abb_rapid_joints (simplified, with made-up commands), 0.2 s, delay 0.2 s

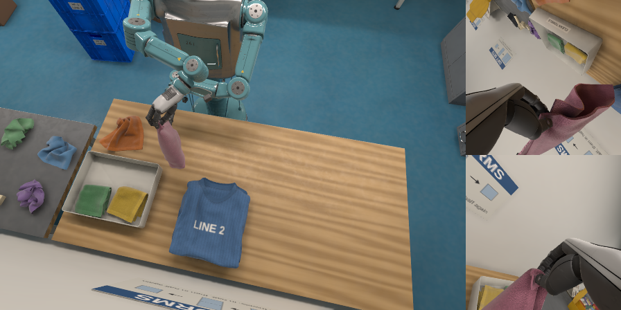R joints 115 -13 -96 56 42 -105 94, 623 1 1222, 43 -32 -85, 68 -51 53, 2, tips 14 42 122, 19 59 125, 4 60 125. L joints 66 2 -92 97 -33 -92 -3, 538 -37 1056, 83 55 5, -55 83 0, 0, tips 17 -43 122, 21 -58 125, 4 -57 123. Torso joints 326. Base. Camera 980 336 1982, -36 -8 -93, -20 98 -1
T_ROB_R: MoveAbsJ [114.9,-12.9,-96.4,56.3,42.1,-104.8,94.2], v10, fine, tool0;
T_ROB_R: g_MoveTo 1.8;
T_ROB_R: Set_thumb [13.8,42.3,122.0];
T_ROB_R: Set_index [18.9,58.5,124.6];
T_ROB_R: Set_middle [4.1,59.6,125.1];
T_ROB_L: MoveAbsJ [65.6,1.8,-91.6,97.1,-33.1,-91.8,-3.0], v10, fine, tool0;
T_ROB_L: g_MoveTo 0.0;
T_ROB_L: Set_thumb [16.6,-42.7,122.1];
T_ROB_L: Set_index [20.9,-57.9,124.7];
T_ROB_L: Set_middle [3.8,-56.5,123.5];
Set_torso [326.4];
Set_base [0.0,0.0,0.0];

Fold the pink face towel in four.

T_ROB_R: MoveAbsJ [114.9,-13.0,-96.4,56.2,42.1,-104.8,94.2], v10, fine, tool0;
T_ROB_R: g_MoveTo 0.0;
T_ROB_R: Set_thumb [18.5,67.3,109.4];
T_ROB_R: Set_index [19.7,40.3,116.6];
T_ROB_R: Set_middle [4.7,49.2,120.0];
T_ROB_L: MoveAbsJ [65.5,4.2,-92.3,101.8,-33.8,-92.1,-3.7], v100, fine, tool0;
T_ROB_L: Set_thumb [20.6,-71.9,105.9];
T_ROB_L: Set_index [19.3,-34.9,113.4];
T_ROB_L: Set_middle [4.7,-48.4,119.3];
